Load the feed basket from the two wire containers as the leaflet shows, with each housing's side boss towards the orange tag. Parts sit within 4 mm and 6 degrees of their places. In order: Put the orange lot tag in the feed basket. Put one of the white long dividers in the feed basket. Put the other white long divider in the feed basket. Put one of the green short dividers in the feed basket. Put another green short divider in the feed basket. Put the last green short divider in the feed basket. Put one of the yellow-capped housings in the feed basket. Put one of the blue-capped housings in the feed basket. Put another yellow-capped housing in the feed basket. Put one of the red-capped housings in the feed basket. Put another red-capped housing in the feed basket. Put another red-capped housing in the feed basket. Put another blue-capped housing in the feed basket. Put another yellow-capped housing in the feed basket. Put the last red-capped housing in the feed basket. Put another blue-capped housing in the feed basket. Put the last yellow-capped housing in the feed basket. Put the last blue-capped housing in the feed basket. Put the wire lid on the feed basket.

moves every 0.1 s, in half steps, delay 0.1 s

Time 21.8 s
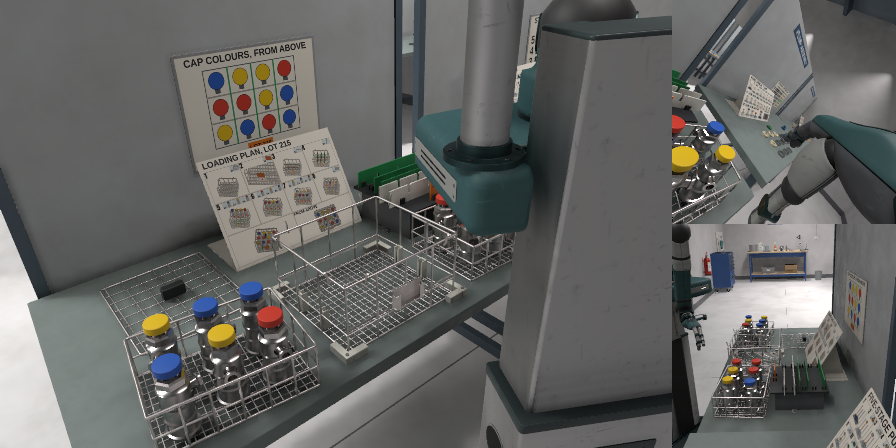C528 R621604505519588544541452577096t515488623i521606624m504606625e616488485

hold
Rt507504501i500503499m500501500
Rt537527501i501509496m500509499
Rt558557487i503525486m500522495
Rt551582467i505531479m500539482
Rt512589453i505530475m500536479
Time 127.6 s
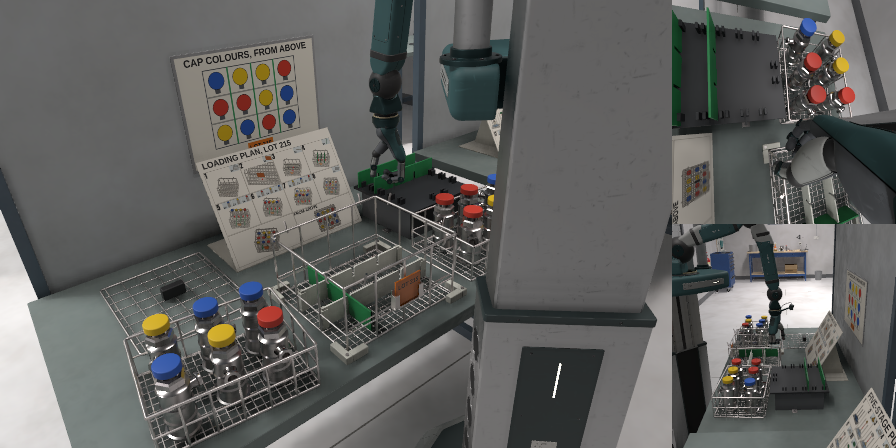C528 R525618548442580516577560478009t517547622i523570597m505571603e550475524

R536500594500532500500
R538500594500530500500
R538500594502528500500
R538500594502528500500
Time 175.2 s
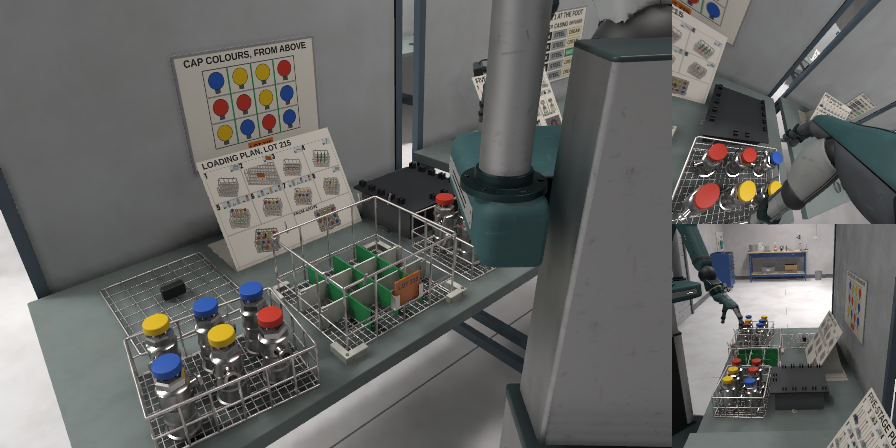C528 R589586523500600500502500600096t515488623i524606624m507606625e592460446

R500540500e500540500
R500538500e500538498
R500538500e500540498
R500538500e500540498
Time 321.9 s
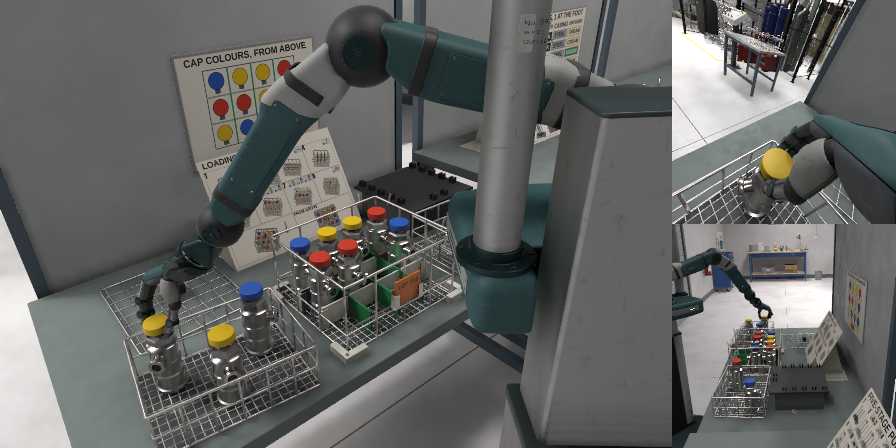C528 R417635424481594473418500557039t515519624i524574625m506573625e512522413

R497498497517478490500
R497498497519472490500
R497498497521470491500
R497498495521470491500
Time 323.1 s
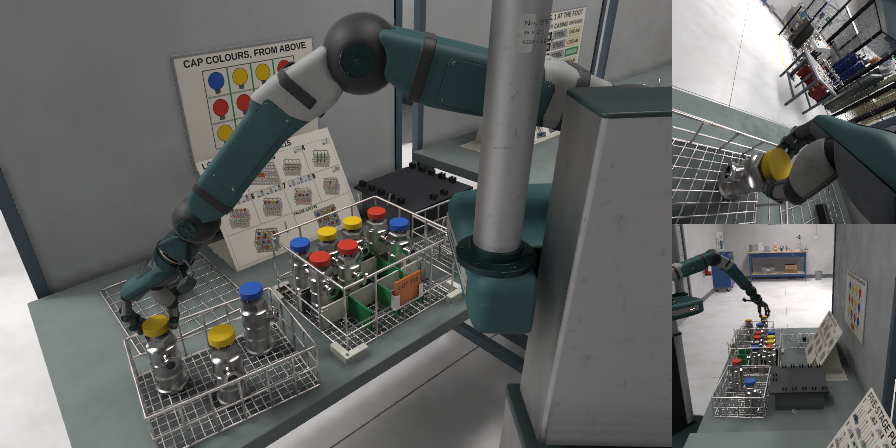C528 R416635423500599513400500498039t515519624i524574625m506572625e511524410

R501502494522472503500
R503502495520474503500
R503502495518476502500
R501502496512484501500
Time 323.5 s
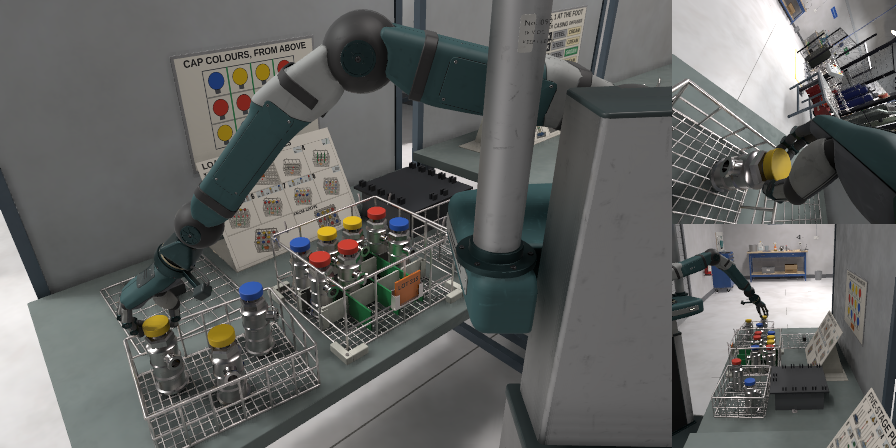C528 R416635422493595529403500476039t515519624i524574625m506572625e511523409

R500500498506492501500
hold
R500500500
hold
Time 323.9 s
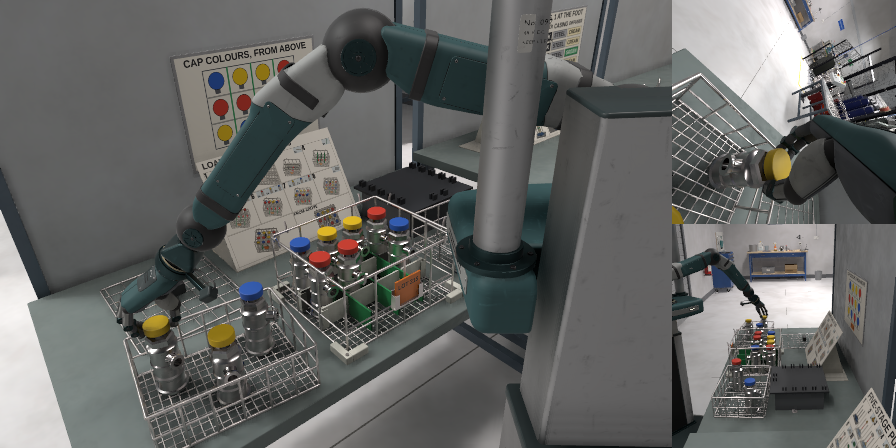C528 R416635422491594532404500472040t515518625i524575626m506572625e511523409

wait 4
Rt500504500i499497500m500499500
Rt500501500i500499500m500499500
Rt500498500i500502500m500502500
Rt500496500i500504500m500505500
Rt500491500i500509500m500511500
hold
Rt500495500
Ri499501500
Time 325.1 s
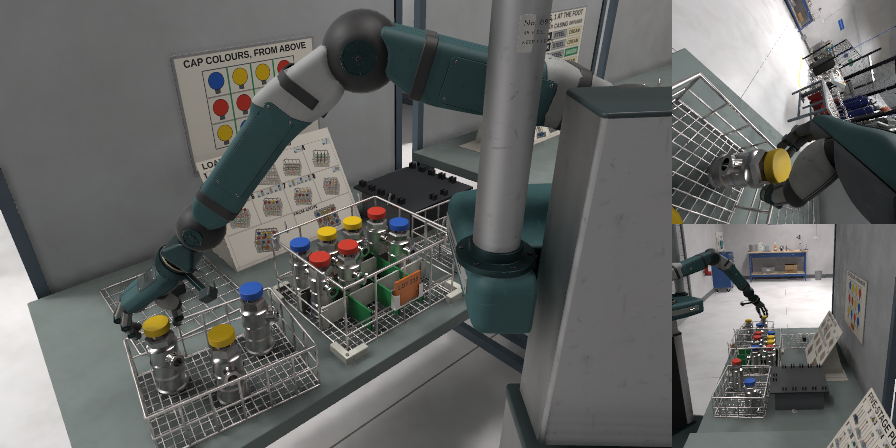C528 R416635422491594532404500472057t515510625i525583626m506582625e511523409

hold
hold
hold
R503498497496502499500
R501498496492510498500
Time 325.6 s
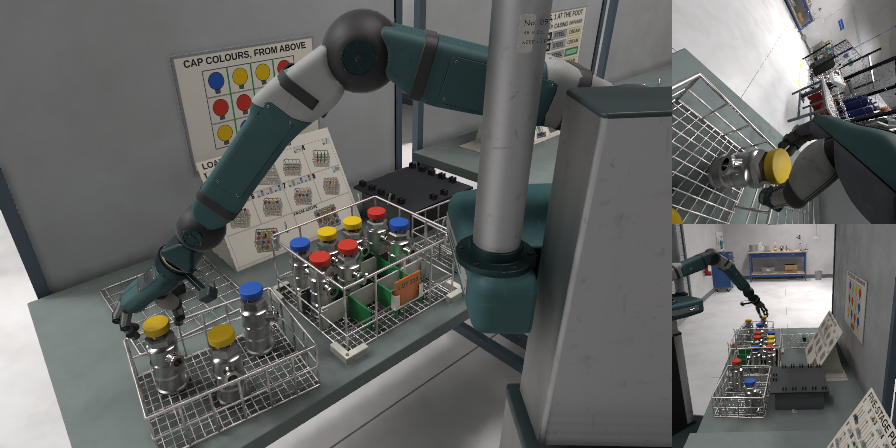C528 R417635422492595531404500473059t515510625i524583626m506583625e511523409

R500498500486518497500
R499500504483524496500
R499500504480526497500
R499498504480526499500
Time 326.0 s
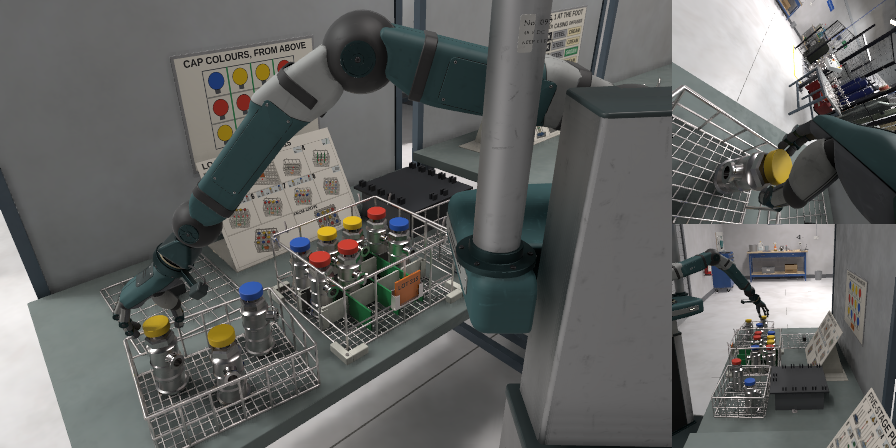C528 R417635422497598521401500486059t515510625i524583626m506583625e511523409

R501498504480528499500
R501500504480528499500
R501500504481528501500
R501500504481528503500
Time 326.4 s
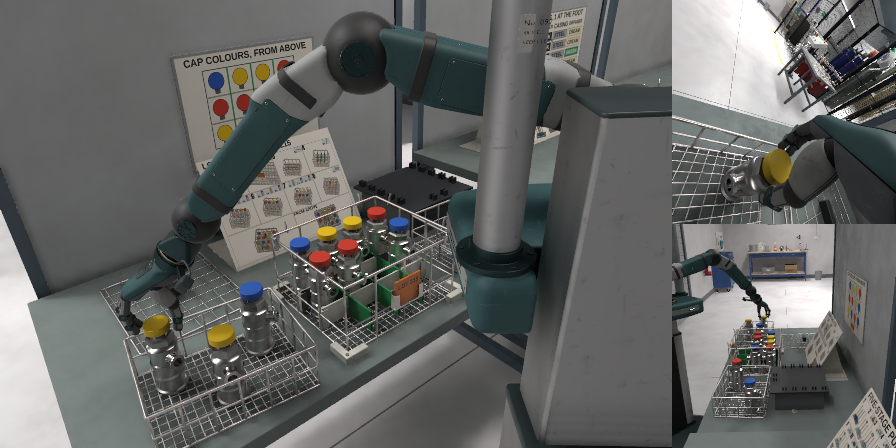C528 R417635422500600504401500510059t515510625i524583626m506583625e511524411

R501500504481526503500
R501500504481526503500
R503500505480528505500
R503500505482526506500
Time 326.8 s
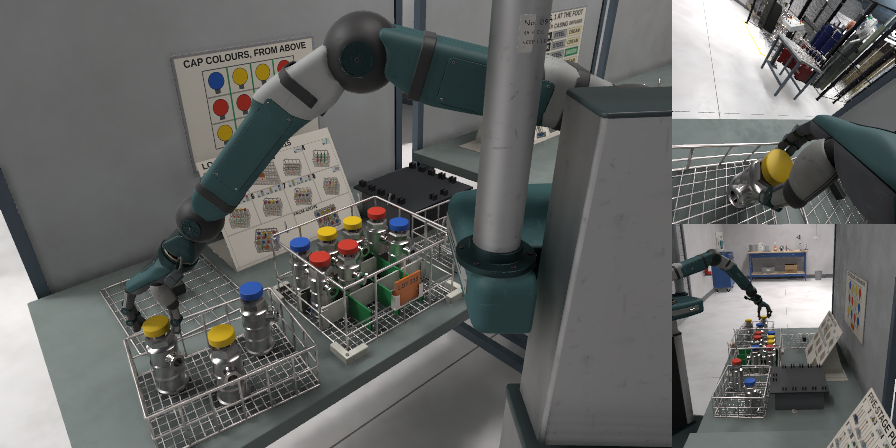C528 R417635422496599489405500531059t515510625i524583626m506583625e511523412

R503500503482526508500
R503500503482526508500
R503500503484522508500
R503500503488516507500
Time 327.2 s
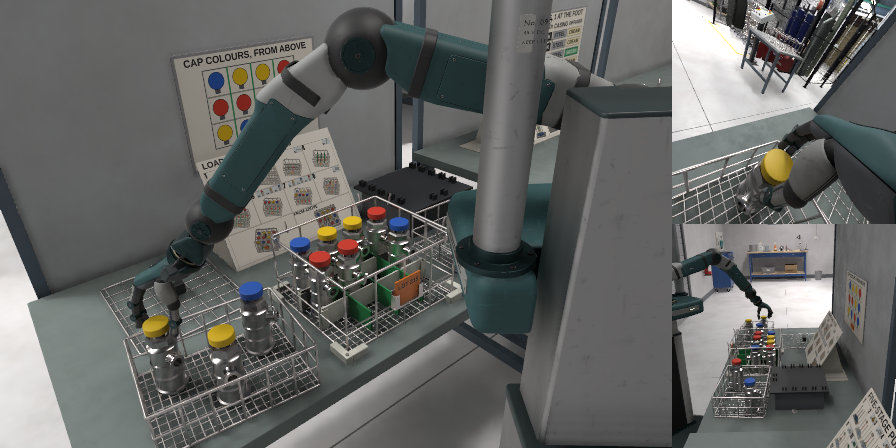C528 R417635423488597478412500548059t515510625i524583626m506583625e512522412

R502500500493510504500
R500500500
hold
hold
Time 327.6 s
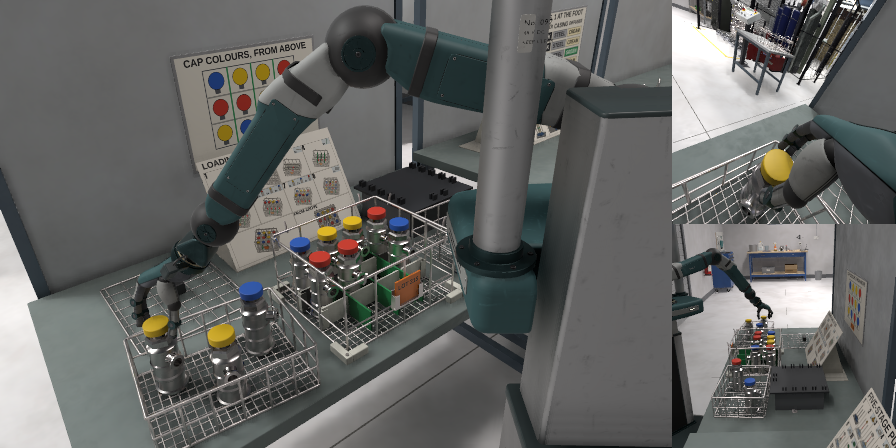C528 R417635423485596475415500552059t515510625i524583626m506583625e512522413

hold
R502498500t500505500i500495500m500495501
hold
Rt500505500m500495500
R502500500t500504500i500495500m500494500
Rt500504500i500495500m500494500
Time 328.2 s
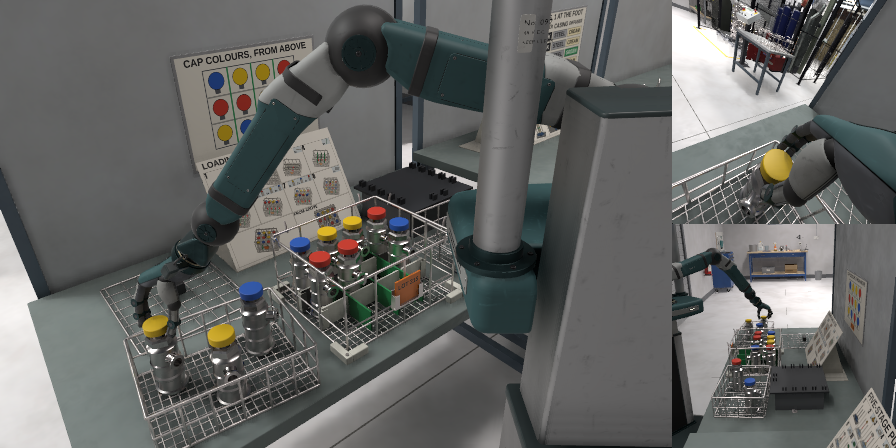C528 R417635423485596475415500552050t515514625i524579626m506579626e512522413

Rt500504500i500494500m500495500
Rt500504500i500494500m500495500
Rt500501500i500500499m500494500
Ri500498500m500499500
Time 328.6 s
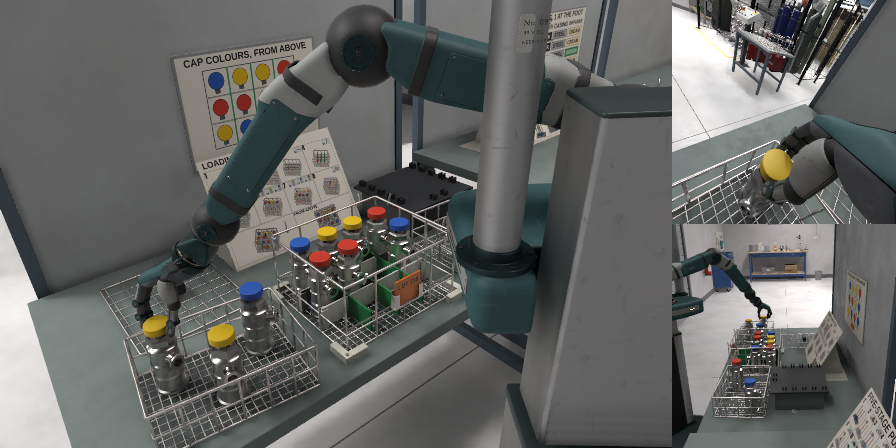C528 R417635423485596475415500552041t515517625i524574625m506571626e512522413

Rt500506499i500497499m500499499
R500500500502496499500t500508499i500495500m500498499
R500500500505492495500t500506499i500496499m500498499
R499498498510486494500t500506499i499495499m500497499
R497498497514480493500
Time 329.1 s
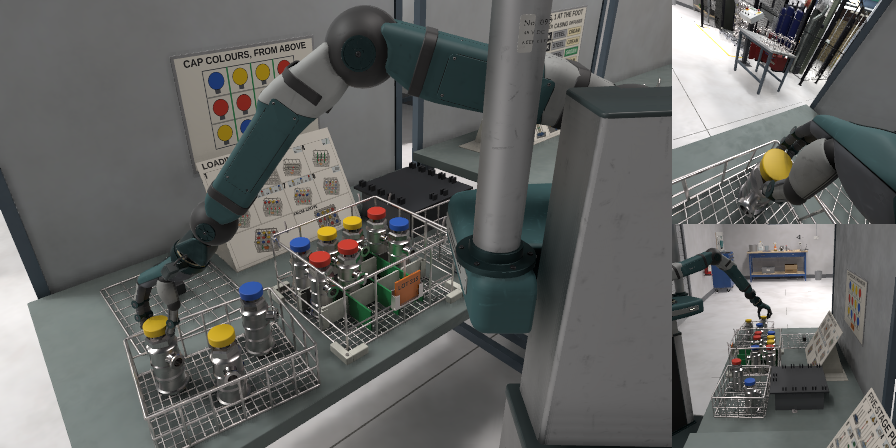C528 R417635423488597478413500549040t515518625i524573625m506572626e512522412

R497498497518476492500t500507499m500497499
R497498495518474492500
R500498494518472494500
R500498494520472495500t500508499
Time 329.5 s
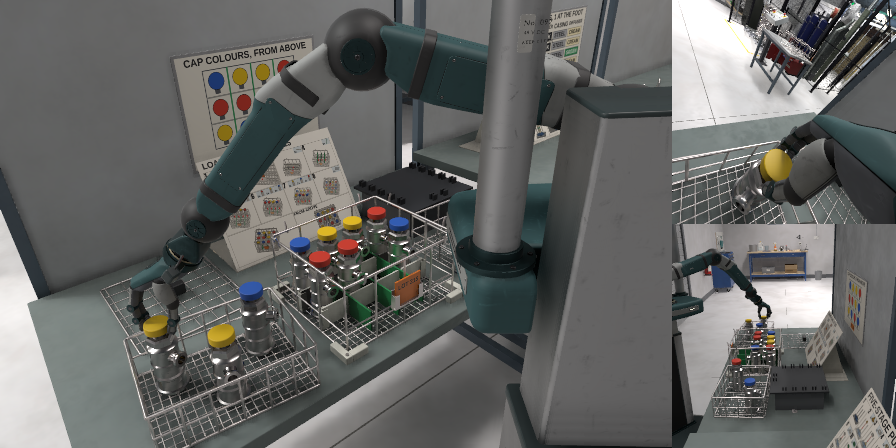C528 R417635423496599489405500532040t515517624i524573625m506572625e511523412

R499498496519472497500
R499500496519474497500
R499500496519474497500
R499500496519472499500
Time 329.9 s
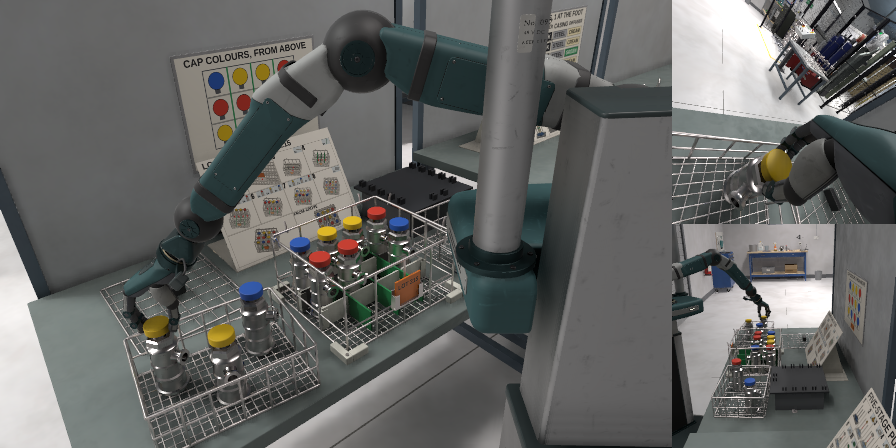C528 R417635422500600503401500511039t515518624i524573625m506571625e511523410

R501500494519472499500
R501500494518474500500
R501502494518476502500
R501502496516480502500
